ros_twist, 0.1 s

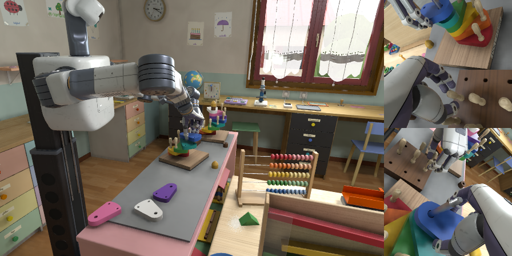R 477 92 941, 4 -3 -100, 47 88 -1, 51, tips 15 12 125, 23 77 126, 7 79 125, -10 43 56, -22 42 51. L 482 276 886, 0 0 -100, -24 97 0, 22, tips 15 -28 124, 24 -65 125, 6 -65 125, -10 -40 66, -21 -39 59. Base. Camera 513 -939 1322, -3 95 -32, 100 3 1

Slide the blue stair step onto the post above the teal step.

right_twist: {linear: {x: 0.001, y: -0.001, z: -0.017}, angular: {x: 0.00, y: 0.00, z: 0.00}}
right_gripper: {position: 0.037}
right_thumb: {thumb_x: 0.000, thumb_y: 0.000, thumb_z: 0.000}
right_index: {index_x: 0.000, index_y: 0.000, index_z: 0.000}
right_middle: {middle_x: 0.000, middle_y: 0.000, middle_z: 0.000}
right_ring: {ring_x: 0.000, ring_y: 0.000, ring_z: 0.000}
right_little: {little_x: 0.000, little_y: 0.000, little_z: 0.000}
left_twist: {linear: {x: 0.000, y: 0.000, z: 0.000}, angular: {x: 0.00, y: 0.00, z: 0.00}}
left_gripper: {position: 0.022}
left_thumb: {thumb_x: 0.000, thumb_y: 0.000, thumb_z: 0.000}
left_index: {index_x: 0.000, index_y: 0.000, index_z: 0.000}
left_middle: {middle_x: 0.000, middle_y: 0.000, middle_z: 0.000}
left_ring: {ring_x: 0.000, ring_y: 0.000, ring_z: 0.000}
left_little: {little_x: 0.000, little_y: 0.000, little_z: 0.000}
cmd_vel: {linear: {x: 0.000, y: 0.000}, angular: {z: 0.00}}
